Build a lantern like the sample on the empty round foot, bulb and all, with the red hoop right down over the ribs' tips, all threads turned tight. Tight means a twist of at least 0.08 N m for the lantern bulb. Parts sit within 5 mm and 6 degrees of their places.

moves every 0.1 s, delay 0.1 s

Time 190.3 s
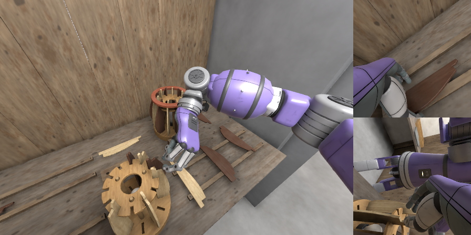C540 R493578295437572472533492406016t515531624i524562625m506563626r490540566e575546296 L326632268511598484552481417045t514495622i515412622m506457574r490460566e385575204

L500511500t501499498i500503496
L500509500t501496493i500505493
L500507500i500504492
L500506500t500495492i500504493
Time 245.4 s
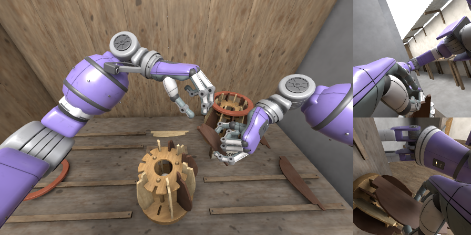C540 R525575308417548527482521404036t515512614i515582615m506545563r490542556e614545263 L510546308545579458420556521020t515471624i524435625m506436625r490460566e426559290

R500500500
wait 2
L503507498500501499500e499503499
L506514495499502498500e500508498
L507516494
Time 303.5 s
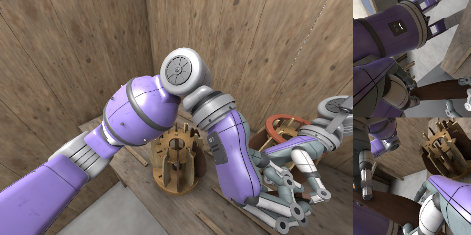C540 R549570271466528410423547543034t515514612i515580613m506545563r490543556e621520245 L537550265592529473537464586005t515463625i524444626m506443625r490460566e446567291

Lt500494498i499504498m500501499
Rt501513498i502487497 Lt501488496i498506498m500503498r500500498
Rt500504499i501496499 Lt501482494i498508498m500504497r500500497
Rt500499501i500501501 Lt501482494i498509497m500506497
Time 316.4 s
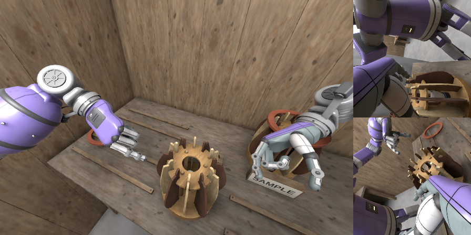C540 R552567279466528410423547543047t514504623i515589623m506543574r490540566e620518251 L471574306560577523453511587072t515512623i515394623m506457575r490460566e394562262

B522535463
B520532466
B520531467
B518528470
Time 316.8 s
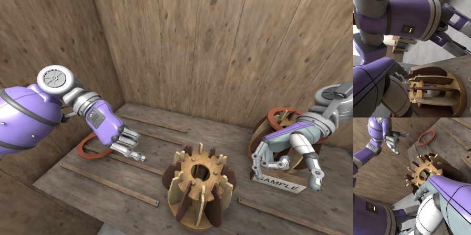C540 R552568279466528410423547543047t514504623i515589623m506543574r490540566e620518251 L471574306560577523453511587072t515512623i515394623m506457575r490460566e394562262

B516524474
B514521478
B511518481
B508514485
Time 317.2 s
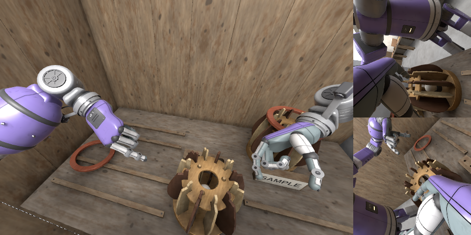C540 R552568279466528410423547543047t514504623i515589623m506543574r490540566e619518251 L471574306560577523453511587072t515512623i515394623m506457575r490460566e393562263

B505510490
B503505495
hold
hold
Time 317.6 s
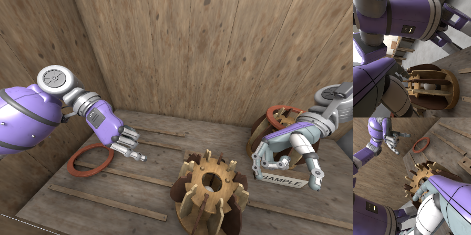C540 R552568279466528410423547543047t514504623i515589623m506543574r490540566e619518251 L471574306560577523453511587072t515512623i515394623m506457575r490460566e393562264

hold
hold
hold
hold
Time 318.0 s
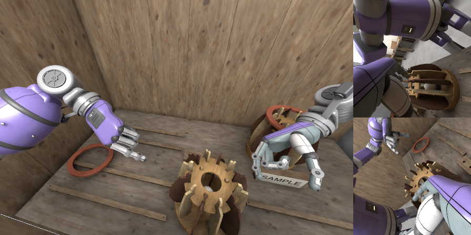C540 R552568279466528410423547543047t514504623i515589623m506543574r490540566e618518251 L471574306560577523453511587072t515512623i515394623m506457575r490460566e393562265

hold
hold
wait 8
R512500498507499500500 L494505504497494501500t500493501i500508502
R526500496515497501500 L487512510494488502500t500488501i500515502
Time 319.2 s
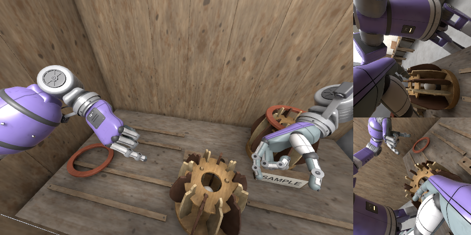C540 R552568279467529410423546544047t514504623i515589623m506543574r490540566e618518251 L470574307559577523452511587072t515512623i515394623m506457575r490460566e393562264

R534503494523495503500 L481518514492482503500t500485500i500518496
R534507497529493506500 L477522518490476505500t500488496i500514492
R517506505533495515500 L473525521488473505500t500488489i501512484
R497501513535497524500 L472527523488473505500t501488484i501510487
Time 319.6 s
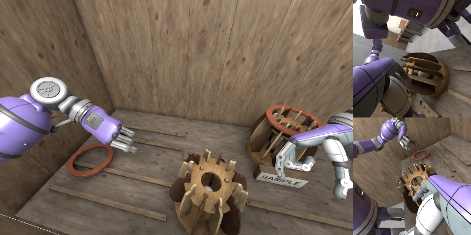C540 R566571279468558425417521551047t514504623i515589623m506543574r490540566e624534235 L461583314547584528427519566043t515495622i515416619m506457575r490460566e388563259

R483493517534498529500 L472527523488473505500t501490487i501510492
R476487518533497531500 L472527523487472505500t501489492i501509497e494496492
R471484512530492529500 L472526523487472506500t500498498i500500499m500500499
R472486504525489523500e487537514 L471526524488472506500t500493498i501504498m500500498r500500498
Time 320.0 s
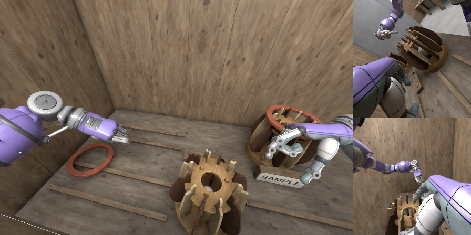C540 R557567287442569457419459542047t514504623i515589623m506543574r490540566e622553229 L448595324528592526406522526023t517481607i517429608m506457575r490460566e386562254

R491499492509497505500e488534496 L472527524488473505500t500497499i500502500m501500500r500500501
R514514482491509487500e496514471 L473526523489474505500r500500501
R526522476483516479500 L473525523489473506500t501499500m500500501r500500501
R528523476482517477500 L473526523488473506500t500499500i500502500r500500499
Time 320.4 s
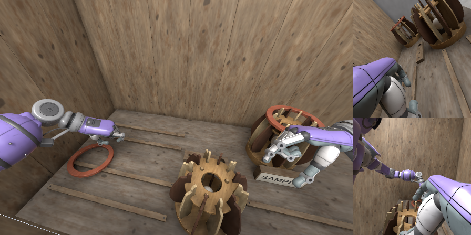C540 R556569282441572462420456541047t514504623i515589623m506543574r490540566e619564226 L435607334512598516403515482019t517477606i517430607m507457574r490460566e386562254

R528523477482517476500 L471527525487472505500t500494499i501507498m500500497r500500497
R527523478483516477500 L471527525488472505500t499500500i500501500m500500499r500500499
R526522479483515478500e499491473 L473526524489474506500t500500501i499498501m500500501r500500501
R525520480484514479500 L475524522490476506500i499496501m500500502
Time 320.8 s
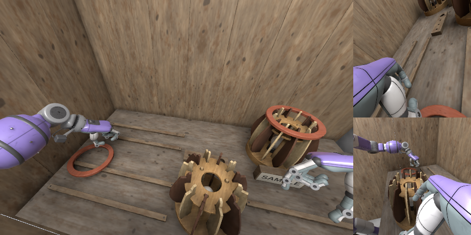C540 R569580272457578455426498568047t514504623i515589623m506543574r490540566e617564210 L421619344501600499418500442014t516474606i517434607m506457573r490460565e390563260

R519516485487511483500 L481518517492481504500
R512511490492508488500 L487512512494487503500
R506506495496504494500 L494506507497494502500
R502502498
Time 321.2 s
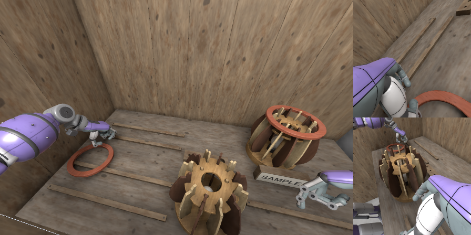C540 R576585266466579448439524576047t514504623i515589623m506543574r490540566e616561203 L414626350498599488435489425017t517475607i517431608m506457574r490460566e395564267

L500500500
Lt500502499i500498500
Lt500503500i500497500
R500500500 Lt500503500
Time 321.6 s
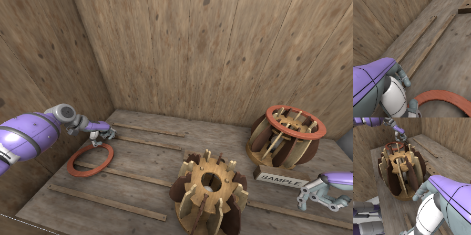C540 R577586265467579448441526576047t514504623i515589623m506543574r490540566e616561202 L414626350497599487436488424018t517476606i517430608m506457574r490460566e396564268

hold
hold
hold
L500511500
L499520501
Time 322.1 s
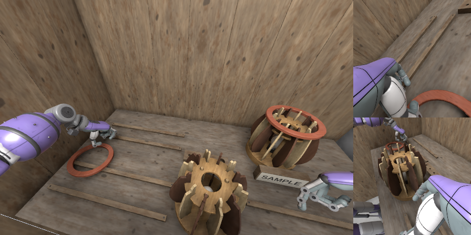C540 R577586265467579448440526576047t514504623i515589623m506543574r490540566e616561202 L413627350497599488436488424021t517478607i517428608m506457574r490460566e396564268

L499521501
L500517501
L500515500
L500515500
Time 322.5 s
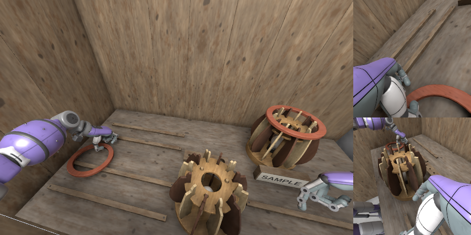C540 R577586265467579448440526576047t514504623i515589623m506543574r490540566e616561202 L413635351497599487436488424021t517478607i517428608m506457574r490460566e399568269

L500514500
L500513500
L500507500
hold
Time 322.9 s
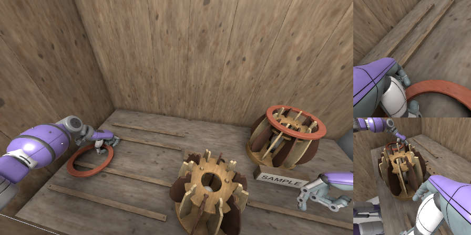C540 R577586265467579448440526576047t514504623i515589623m506543574r490540566e616561202 L413641351497599488436489424021t517478607i517428607m506457574r490460566e402570270

hold
L500502500500500500500t500497500i500502501
Lt500495500i500504501
Li500504501
Li500504501
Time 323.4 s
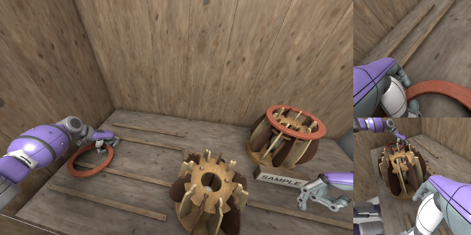C540 R577586265467579448440526576047t514504623i515589623m506543574r490540566e616561202 L414641351497599488436489424018t517476607i517430607m506457574r490460566e402570270

Lt500498500i500504501
Li501504501
L499502498t501498500i501505500
Lt501497500i501505500
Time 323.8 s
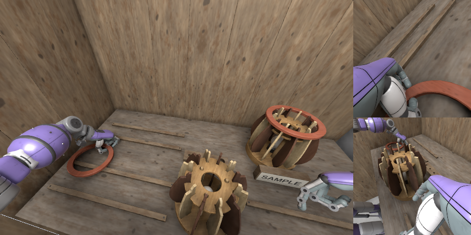C540 R577586265467579448440526576047t514504623i515589623m506543574r490540566e616561202 L414641351497599488436489424012t517473607i517435608m506457574r490460566e402570270

Lt500497500i500505500
Lt500499499i500501500
Lt500495497i500505497m500500497r500500498
Lt501490495i502509495r500500497
Lt501489495i502510495m500500497
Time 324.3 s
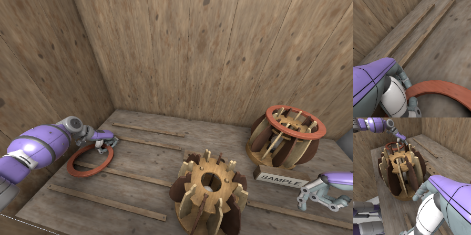C540 R577586265467579448440526576047t514504623i515589623m506543574r490540566e616561202 L413641351497599488436489424009t517471606i518438607m506457574r490460566e402570270

Lt501489496i502511496m500500497r500500497
Lm500500497r500500497
Lm500500497
Li502511495m500500497r500500497
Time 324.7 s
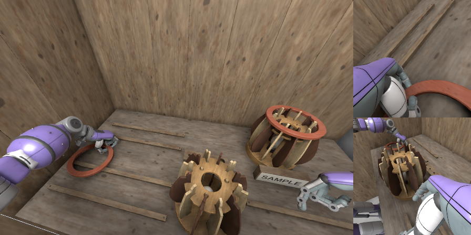C540 R577586265467579448440526576047t514504623i515589623m506543574r490540566e616561202 L413641351497599488436489424007t518469606i518438607m506457570r490460562e402570270

hold
L500501500m500500497r500499497
L500497500
L500494500t501490495m500500497r500499498
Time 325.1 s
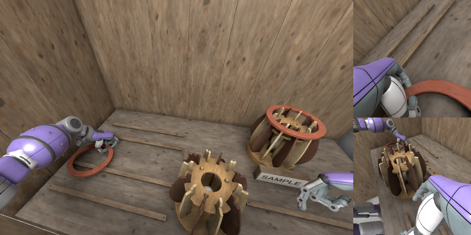C540 R577586265467579448440526576047t514504623i515589623m506543574r490540566e616561202 L413641351497599488436489424007t518469606i519438607m506456566r490459558e402570270

L500491500
L500491500e494493499
Lm500499499r500499499
L500498501
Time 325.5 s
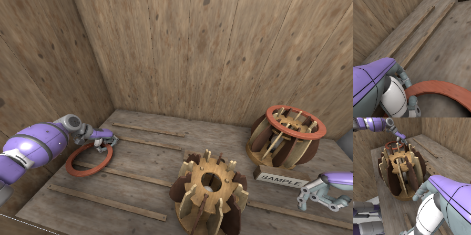C540 R577586265467579448440526576047t514504623i515589623m506543574r490540566e616561202 L413638350497599488436489424007t518469606i519438608m506456563r490458557e400569269

L500500500
hold
L500498499
L501489499
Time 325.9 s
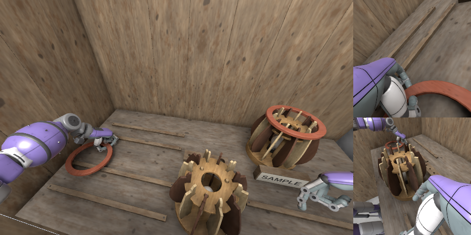C540 R577586265467579448440526576047t514504623i515589623m506543574r490540566e616561202 L413638351497599488436489424007t518469606i519438608m506456563r490458556e400568269

L503479500
L516475499
L530476496499501500500
L539476495
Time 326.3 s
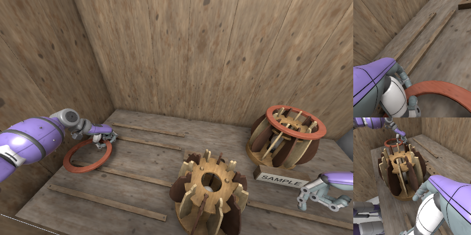C540 R577586265467579448440526576047t514504623i515589623m506543574r490540566e616561202 L416630350497599488436489424007t518469606i519438608m506456563r490458556e397566268

L542476495499501500500
L542476495
L542476495500501500500
L541475496500502500500e505492509
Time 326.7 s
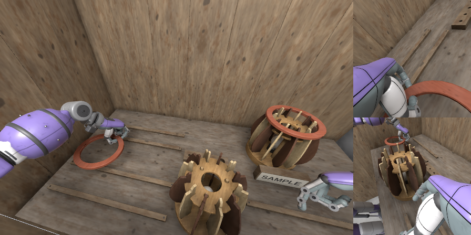C540 R577586265467579448440526576047t514504623i515589623m506543574r490540566e616561202 L434620348497599487435488425007t518469606i519438608m506456563r490458556e396563268

L543474496e507491512
L542473497
L541474496
L540473496
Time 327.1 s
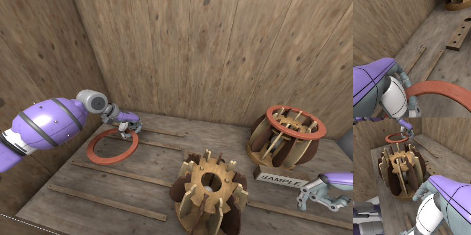C540 R577586265467579448440526576047t514504623i515589623m506543574r490540566e616561202 L453609346496599487433488426007t518469606i519438608m506456563r490458556e399561273

L540474495
L540473495
L540473495
L541473494
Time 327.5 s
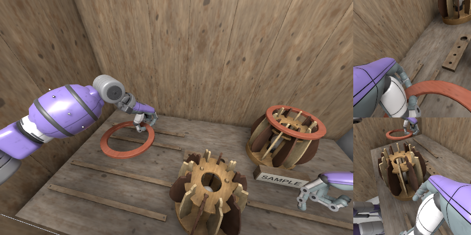C540 R577586265467579448440526576047t514504623i515589623m506543574r490540566e616561202 L470597344496599487433488426007t518469606i519438608m506456563r490458556e405558280

L540474493500500500500
L541474490501500500500e522487517
L541476488e522487515
L540478487501500500500e524489514
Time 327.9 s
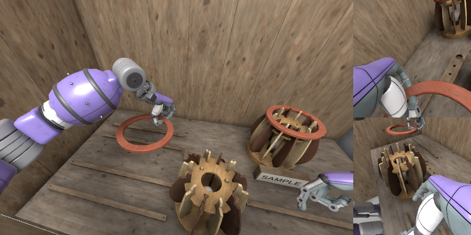C540 R577586265467579448440526576047t514504623i515589623m506543574r490540566e616561202 L488585341496599488433489426007t518469606i519438608m506456563r490458556e415553287

L542479484501500499500
L541482480501500499500
L539485477502500500500
L539489473502500499500
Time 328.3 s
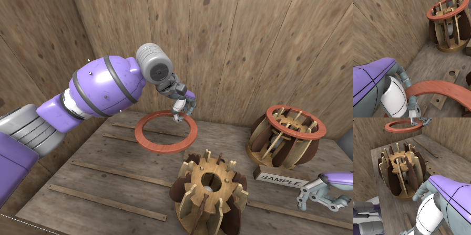C540 R577586265467579448440526576047t514504623i515589623m506543574r490540566e616561202 L504577335497599490434490426007t518469606i519438607m506456563r490458556e426549293

L538493470502501499500
L535497467502501499500
L533501465502501499500
L530505463502501499500e522501503
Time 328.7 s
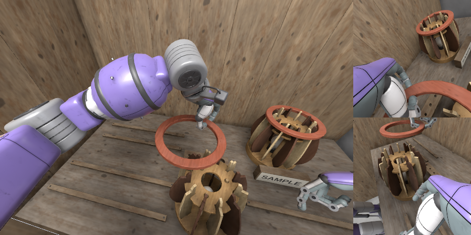C540 R577586265467579448440526576047t514504623i515589623m506543574r490540566e616561202 L523573321498600493433494426007t518469606i519438607m506456563r490458556e437548296

L528507464502502499500
L521505473
L514504481500501499500
L507502490
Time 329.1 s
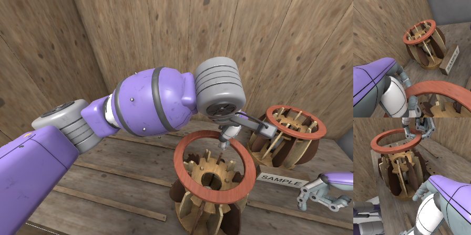C540 R577586265467579448440526576047t514504623i515589623m506543574r490540566e616561202 L535575307499600496432497427007t518469606i519438607m506456563r490458556e446549297

L502501497500500500500
L500500500
hold
L500501500
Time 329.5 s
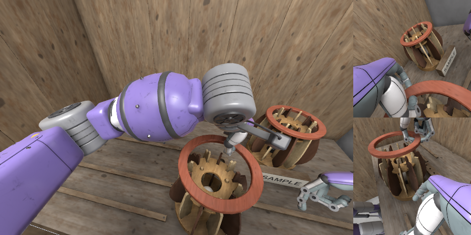C540 R577586265467579448440526576047t514504623i515589623m506543574r490540566e616561202 L537576304500600497431497427007t518469606i519438607m506456563r490458556e448550297

L500506500500501501500
L500512500
L500515500499501500500
L499514500499502500500
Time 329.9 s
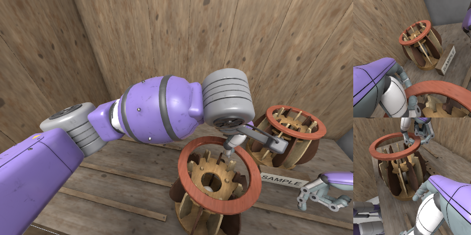C540 R577586265467579448440526576047t514504623i515589623m506543574r490540566e616561202 L537577304499600497431497428007t518469606i519438607m506456563r490458556e448551296

L499513500
L500513500
L500514500
L500513500
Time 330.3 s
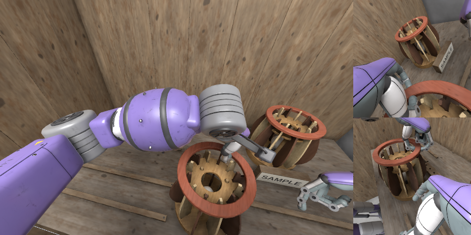C540 R577586265467579448440526576047t514504623i515589623m506543574r490540566e616561202 L537584304499600496429497429007t518469606i519438607m506456563r490458556e447555295

L500507500i502512494m500499500r500499500
L500502500
hold
hold
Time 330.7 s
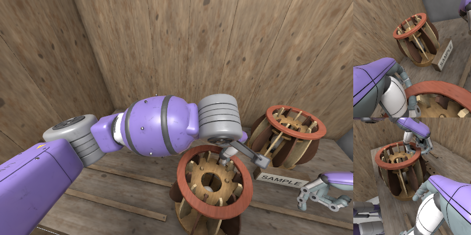C540 R577586265467579448440526576047t514504623i515589623m506543574r490540566e616561202 L536588304499600496430497429007t518469606i519438607m506455563r490457556e446557295

R509491499501503498500 L500500500t500495498i500506497
R519482498503507496500 Lt500500501i500501500
R527475497504511494500 Lt500501500i500499500
R530471497505512493500t500499501i500503502 Lt500502499i500499500
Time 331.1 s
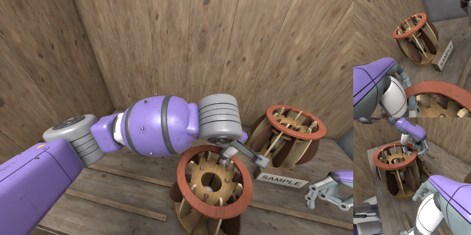C540 R581582265467581451445525580047t514504623i515589623m506543574r490540566e616562201 L536588304499600496430497429008t518469607i519438608m506455563r490457556e446557295

R525475497504510494500t501495501i500505502e500493492 Lt500503500i500498500
R518483498503507496500e501489490 L500500500t500503500i500498500
R510491499e502490495 L500498500t499508500i499491500m500501504r500502504
R503497500500501500500 L500494500t499508501i498491500m500502507r500503506
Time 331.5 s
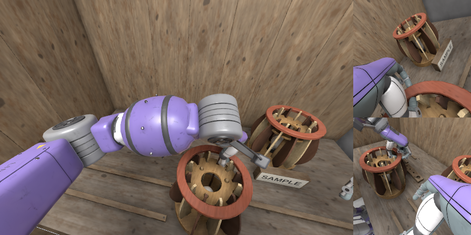C540 R591572264467586462460524589054t515500624i515594625m506543574r490540566e615560197 L536588304499600496430496429013t518473607i519435608m506455563r490457556e446557295

L500485500t499505500m500502507r500503507
L501474501m500500506r500501506e504482504
L501463504m500500505e506475506
L502455508501500500500t500502500i499498500e508472506
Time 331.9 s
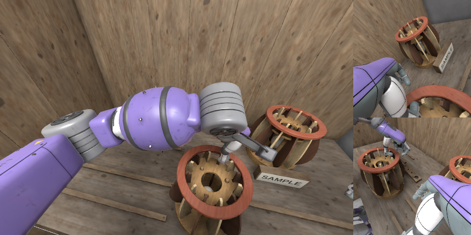C540 R592571264467587462461524589055t515499624i515594625m506543574r490540566e615558197 L537581304499600496429496429023t517480607i517427608m506457571r490460563e447553296

L503450514t499508504i498492504r500500501e510469505
L505446518500501500500t498512511i498487512r500500501
L505448518500501500500t499513515i499484517
L505451517501501500500t500513513i500490512
